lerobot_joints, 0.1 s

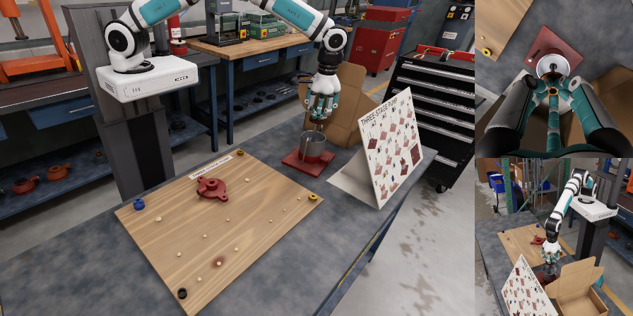R joints -36 53 63 0 63 -44, 619 405 203, 0 0 -100, 17 99 0, 16, tips 0 -15 146, 13 -4 146, 9 12 146, -11 15 146, -17 -6 146. Torso joints 786. Base. Camera 1030 -377 609, -59 56 -59, 68 73 1
{"j1.pos": -35.9, "j2.pos": 53.4, "j3.pos": 63.0, "j4.pos": -0.2, "j5.pos": 63.4, "j6.pos": -44.5, "grip.pos": 10, "thumb_x.pos": 0.0, "thumb_y.pos": -15.1, "thumb_z.pos": 146.4, "index_x.pos": 13.1, "index_y.pos": -4.1, "index_z.pos": 146.3, "middle_x.pos": 9.0, "middle_y.pos": 12.5, "middle_z.pos": 146.1, "ring_x.pos": -10.7, "ring_y.pos": 14.6, "ring_z.pos": 146.4, "little_x.pos": -17.4, "little_y.pos": -5.5, "little_z.pos": 146.0, "t1.pos": 785.9, "forward.pos": 0.0, "left.pos": 0.0, "turn_left.pos": 0.0}

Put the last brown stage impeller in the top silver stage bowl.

{"j1.pos": -35.9, "j2.pos": 53.7, "j3.pos": 63.0, "j4.pos": -0.2, "j5.pos": 63.1, "j6.pos": -45.0, "grip.pos": 1, "thumb_x.pos": 0.0, "thumb_y.pos": -2.3, "thumb_z.pos": 139.6, "index_x.pos": -4.1, "index_y.pos": 1.4, "index_z.pos": 135.8, "middle_x.pos": -1.0, "middle_y.pos": -0.7, "middle_z.pos": 137.0, "ring_x.pos": 1.1, "ring_y.pos": -1.3, "ring_z.pos": 135.5, "little_x.pos": -0.4, "little_y.pos": 0.1, "little_z.pos": 135.8, "t1.pos": 786.0, "forward.pos": 0.1, "left.pos": 0.0, "turn_left.pos": 0.0}
